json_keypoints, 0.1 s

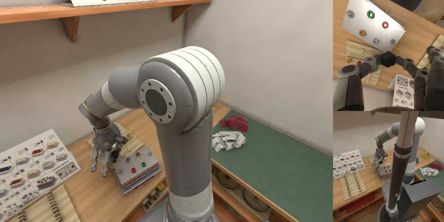R 460 100 1121, 0 1 -100, -50 87 1, 31, tips 0 -29 175, 30 97 176, 0 25 177, -30 101 174. Base. Head -35 41. Camera 9 109 1719, 62 -43 -66, -57 -82 0
{"arm": {"points": [460.8, 99.1, 1240.9, 473.1, 77.8, 1120.8, 447.6, 121.7, 1121.1], "thumb": [0.0, -29.0, 175.2], "index": [30.3, 97.0, 175.8], "middle": [0.0, 25.0, 177.3], "ring": [-30.3, 100.7, 174.2]}, "base": [0.0, 0.0, 0.000], "head": [-0.604, 0.720]}

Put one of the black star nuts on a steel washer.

{"arm": {"points": [446.5, 108.4, 1222.8, 458.6, 97.7, 1102.6, 431.3, 120.9, 1103.1], "thumb": [0.0, -9.3, 168.3], "index": [30.3, 96.6, 176.0], "middle": [0.0, -3.9, 164.9], "ring": [-30.3, 100.4, 174.4]}}
